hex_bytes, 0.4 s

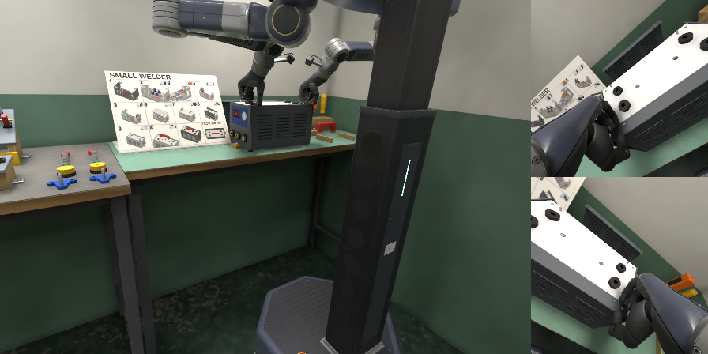R 178 118 1224, 0 100 0, -54 0 84, 8, tips 18 30 106, 18 63 108, 6 43 69, -10 41 62, -21 39 56. L -37 117 1084, 0 100 0, 55 0 -84, 8, tips 18 -30 107, 18 -63 108, 6 -43 70, -10 -41 62, -22 -40 56. Base. Camera 1104, 2 34 94, 100 -5 0

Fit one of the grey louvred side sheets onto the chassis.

80A802809800800800E598077CB81B7F18568168008008008008008008008008007F77FE80A800800800E557FC84A81E7F87B6814800800800800800800800800800800800800
